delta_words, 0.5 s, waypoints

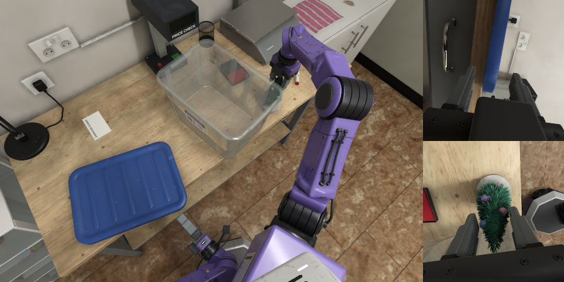R 262 749 624, 0 100 0, 64 0 -77, 48. L -99 892 128, -71 0 71, 0 -100 0, 54. Camera 905, 0 90 44, 100 0 0

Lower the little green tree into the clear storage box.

R right 0 tipaway 0 close 12 L right 0
